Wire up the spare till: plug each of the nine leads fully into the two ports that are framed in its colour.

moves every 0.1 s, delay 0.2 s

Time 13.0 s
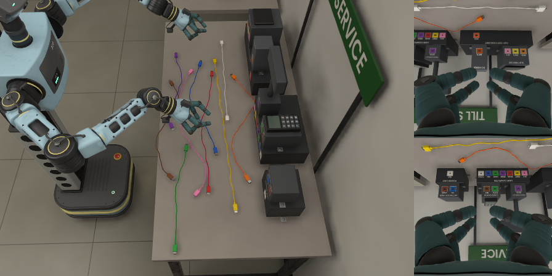C558 R498746422580560503497500600018t519483609i519517609m481521631r481479631e396715369 L494747540580560502497500600017t519517609i519484609m481484628r481516628e388713584

Lm500497502r500503502
hold
hold
R495504494500503501500 L496504495500500502500
R491509487500507503500 L492509488500500504500
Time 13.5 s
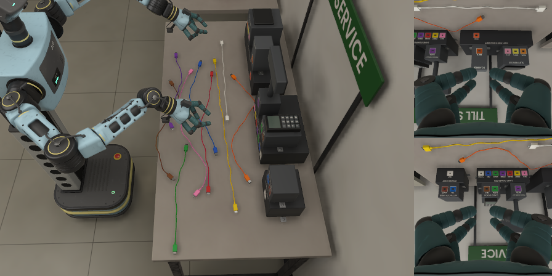C558 R498746422580560503497500600018t519483609i519517609m481521631r481479631e396715369 L494747540580560502497500600017t519517609i519484609m481479631r481521631e388713584

R485517476500512507500 L487517478500500507500
R481524467501517510500 L483523470500500509500
R475531459502522512500e492501492 L479530461500500512500
R472536452503525514500e492503492 L476536454500500514500
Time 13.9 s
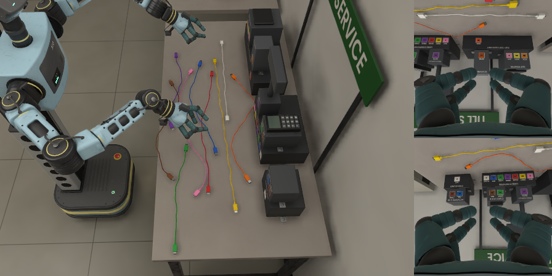C558 R494751415575565494508500600018t519483609i519517609m481521631r481479631e394716368 L491752534576565502497500600017t519517609i519484609m481479631r481521631e390714582

R470539448504527515500 L474539450500500516500
R470541445505528516500 L472541448499500517500e524505469
R470541444507529516500 L472541448499500517500
R470541444508529515500 L472541448499500517500
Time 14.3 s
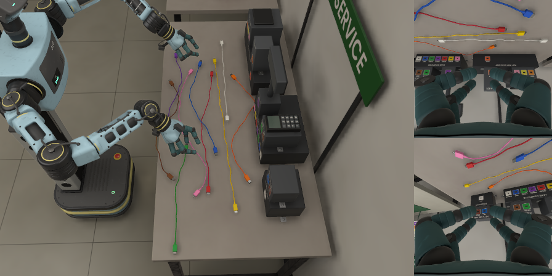C558 R484765398559577477537499593018t519483609i519517609m481521631r481479631e390718364 L482765518563578502497500600017t519517609i519484609m481479631r481521631e397716574

R471541444509529514500 L472542448499500517500
R471540445510529513500 L473541449499500517500
R472540445511529513500 L473541449499500517500
R473539446511528511500 L474539452499500516500
